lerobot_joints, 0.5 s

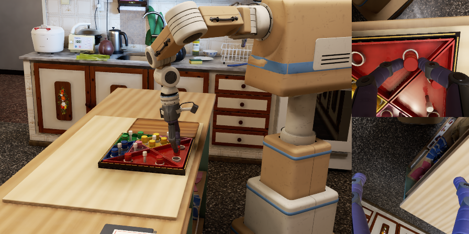R joints 125 1 -106 77 -84 37 73, 400 -89 1172, 0 0 -100, 0 100 0, 126, tips 0 -74 146, 0 74 147. L joints 78 120 -114 129 -63 -8 57, 40 491 912, -9 -13 -99, -80 60 0, 17, tips 0 17 145, 0 -16 146. Torso joints 592. Base. Camera -1087 1093 1430, 84 -45 -31, -46 -89 3
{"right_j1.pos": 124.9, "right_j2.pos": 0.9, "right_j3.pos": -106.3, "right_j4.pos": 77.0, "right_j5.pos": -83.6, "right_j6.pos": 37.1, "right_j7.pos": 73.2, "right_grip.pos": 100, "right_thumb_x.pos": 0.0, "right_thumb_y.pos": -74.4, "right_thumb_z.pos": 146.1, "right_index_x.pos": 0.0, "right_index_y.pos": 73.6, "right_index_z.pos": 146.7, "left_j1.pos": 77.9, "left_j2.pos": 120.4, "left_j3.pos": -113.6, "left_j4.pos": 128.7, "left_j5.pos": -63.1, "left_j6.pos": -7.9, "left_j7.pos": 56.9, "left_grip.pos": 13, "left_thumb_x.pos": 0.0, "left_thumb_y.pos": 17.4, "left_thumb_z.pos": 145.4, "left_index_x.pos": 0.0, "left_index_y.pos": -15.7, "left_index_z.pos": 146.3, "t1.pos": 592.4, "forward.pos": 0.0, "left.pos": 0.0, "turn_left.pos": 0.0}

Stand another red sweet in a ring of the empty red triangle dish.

{"right_j1.pos": 124.9, "right_j2.pos": 0.9, "right_j3.pos": -106.2, "right_j4.pos": 77.2, "right_j5.pos": -83.6, "right_j6.pos": 37.0, "right_j7.pos": 73.3, "right_grip.pos": 100, "right_thumb_x.pos": 0.0, "right_thumb_y.pos": -74.4, "right_thumb_z.pos": 146.1, "right_index_x.pos": 0.0, "right_index_y.pos": 73.6, "right_index_z.pos": 146.7, "left_j1.pos": 78.2, "left_j2.pos": 119.5, "left_j3.pos": -115.7, "left_j4.pos": 128.0, "left_j5.pos": -61.4, "left_j6.pos": -9.0, "left_j7.pos": 56.4, "left_grip.pos": 2, "left_thumb_x.pos": 0.0, "left_thumb_y.pos": 9.8, "left_thumb_z.pos": 142.8, "left_index_x.pos": 0.0, "left_index_y.pos": -3.7, "left_index_z.pos": 141.6, "t1.pos": 592.4, "forward.pos": 0.0, "left.pos": 0.0, "turn_left.pos": 0.0}
